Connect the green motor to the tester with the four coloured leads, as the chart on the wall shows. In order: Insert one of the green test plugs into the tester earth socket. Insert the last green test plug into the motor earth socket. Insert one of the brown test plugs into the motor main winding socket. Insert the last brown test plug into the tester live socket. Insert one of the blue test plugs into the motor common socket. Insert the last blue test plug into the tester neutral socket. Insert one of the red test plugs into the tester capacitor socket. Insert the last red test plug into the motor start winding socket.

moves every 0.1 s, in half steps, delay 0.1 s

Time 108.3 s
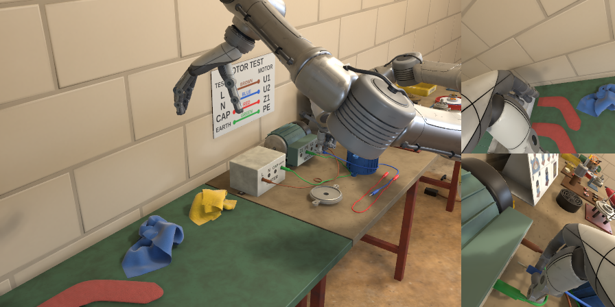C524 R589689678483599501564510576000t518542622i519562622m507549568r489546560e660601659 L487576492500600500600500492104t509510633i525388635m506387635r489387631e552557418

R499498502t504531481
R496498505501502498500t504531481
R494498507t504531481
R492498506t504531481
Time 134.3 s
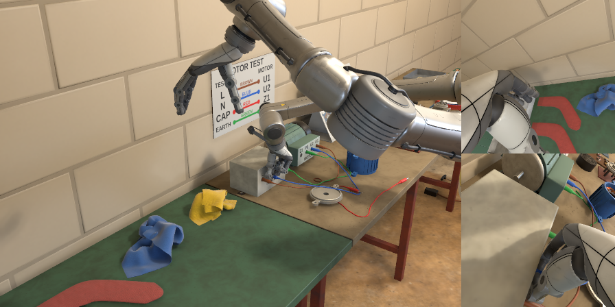C524 R535689626474596489567526570000t518542621i519562622m507548567r489547560e613611623 L488576492500600500600500492104t509510633i525388635m506387635r489387631e552557419

R503498503t504531483
R504498501t504531483
R506498500t504531483
Rt504531483
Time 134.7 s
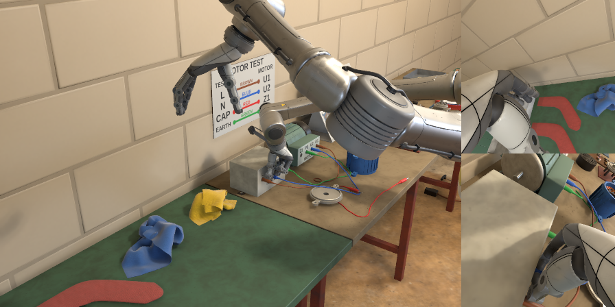C524 R535689626474596489567526570000t518542621i519562622m507548567r489547560e613611624 L487576492500600500600500492104t509510633i525388635m506387635r489387631e552557419

Rt504531483
Rt504531483
Rt504531483
Rt504531482
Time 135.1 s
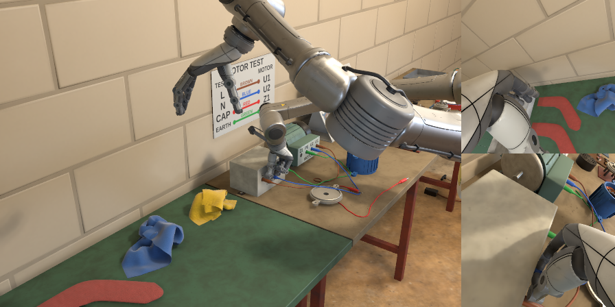C524 R535689626474596489567526570000t518542621i519562622m507548567r489547560e613611624 L487576492500600500600500492104t509510633i525388635m506387635r489387631e552557418

Rt504531482
R506496500t504531482
Rt504531483
Rt504531483
Rt504531483
Rt504531482
Rt504531482
Rt504531482
Rt504531482
Rt504531482
Rt503527486i506474483
Rt501512495i502488494
Rt500499500i500499500
R504498499i500500499
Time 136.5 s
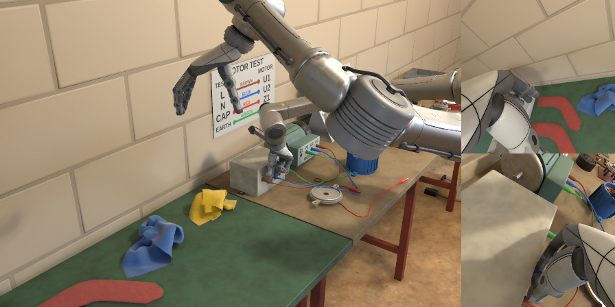C524 R535689626474596489567526570000t518540621i519563623m507548567r489547560e614610624 L487576492500600500600500492104t509510633i525388635m506387635r489387631e552557418

Ri500501499
Rt500500499
Rt500499500i500501500
Rt500496500i500504500
hold
Rm500500501r500499501
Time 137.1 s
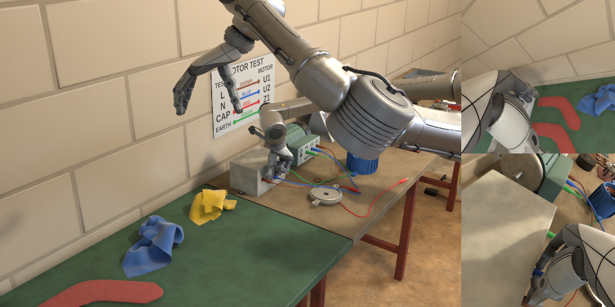C524 R536689626474596489567526570004t518537621i519567623m507548567r489547560e614610624 L487576492500600500600500492104t509510633i525388635m506387635r489387631e552557418

R504496501t500497500m500499506r500498505
R507484498t499497501i499500501r500497507
R510468495m500500506r500497507
R528458481500502500500i500500501m500500506r500499506
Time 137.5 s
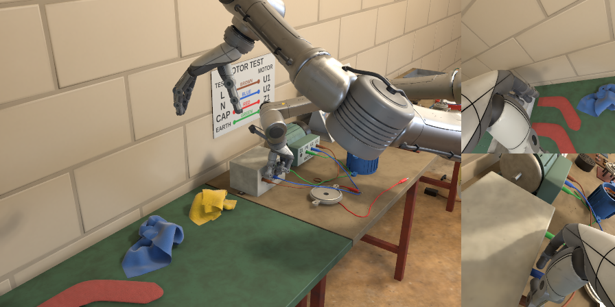C524 R536687626474596489567526570008t517534622i518568623m507547573r489544566e614610625 L487576492500600500600500492104t509510633i525388635m506387635r489387631e552557418

R550454465499506498500m500500506
R555466468499524496500m500499504
R549484483500542492500m500500502r500500501
R539496495501552488500
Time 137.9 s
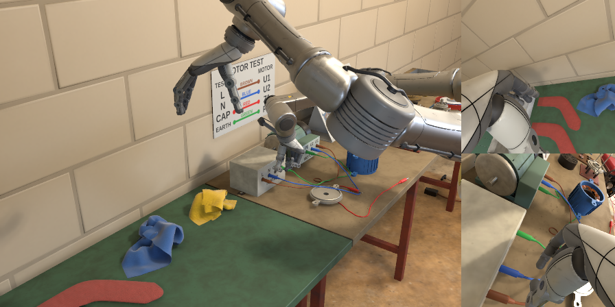C524 R545679620474596493575524561008t517533622i518569624m507547579r489544571e618606631 L488576492500600500600500492104t509510633i525388635m506387635r489387631e552557418

R533500501500554487500e485504481
R530500505500556487500e481492480
R532498505501554488500e482488482
R532498505501554490500e487494488
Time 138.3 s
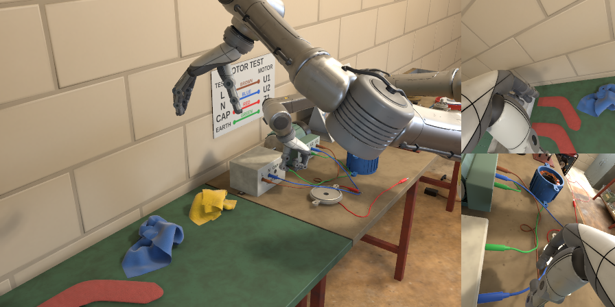C524 R552679621482598502595517527009t517533622i518569624m507547580r489543571e616606629 L487576492500600500600500492104t509510633i525388635m506387635r489387631e552557418

R531498507501554490500e496504493
R531498507501554490500e497510495
R531500507501554488500e498510493
R531500507501554488500
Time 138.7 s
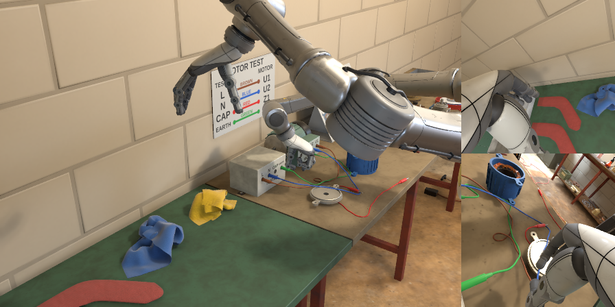C524 R557679622491599508599510493009t517533622i518569624m507547580r489543571e616606629 L487576492500600500600500492104t509510633i525388635m506387635r489387631e552557418

R531500507501554490500
R531500507501554490500
R531500507498554491500
R533502508500554494500
